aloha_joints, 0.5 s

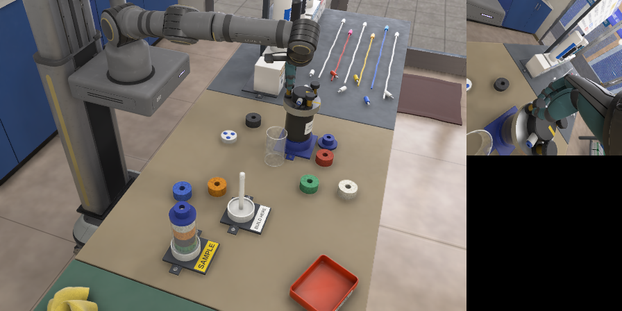R joints 27 70 62 34 -20 100 -99, 566 0 203, 0 0 -100, -28 96 0, 17, tips 14 24 105, 18 55 106, 4 54 105. Torso joints 522. Base. Camera 777 -1001 830, -26 70 -66, 93 36 1
[0.464, 1.220, 1.088, 0.586, -0.348, 1.746, -1.734, 0.21, 0.014, 0.024, 0.105, 0.018, 0.055, 0.106, 0.004, 0.054, 0.105, 0.522, 0.000, 0.000, 0.000]

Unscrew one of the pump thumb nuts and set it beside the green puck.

[0.590, 1.146, 1.100, 0.812, -0.305, 1.563, -1.592, 0.30, 0.014, 0.020, 0.105, 0.018, 0.059, 0.106, 0.004, 0.058, 0.105, 0.522, 0.000, 0.000, 0.000]
